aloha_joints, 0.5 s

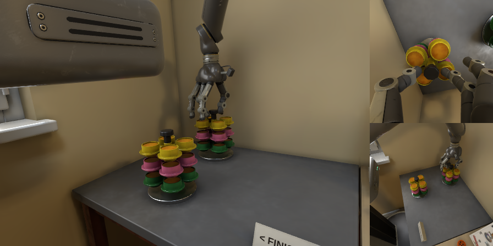R joints 15 60 43 87 -65 62 -134, 660 150 182, 0 0 -100, -95 30 0, 44, tips 0 -35 176, 30 81 178, 0 33 178, -30 80 178. Torso joints 923. Camera -59 -277 324, 76 61 -22, 61 -79 -8
[0.253, 1.054, 0.759, 1.517, -1.143, 1.082, -2.343, 0.29, 0.000, -0.035, 0.176, 0.030, 0.081, 0.178, 0.000, 0.033, 0.178, -0.030, 0.080, 0.178, 0.923]

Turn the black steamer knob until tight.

[0.248, 1.052, 0.752, 1.515, -1.134, 1.080, -2.293, 0.22, 0.000, -0.029, 0.175, 0.030, 0.124, 0.157, 0.000, 0.026, 0.177, -0.030, 0.124, 0.157, 0.923]
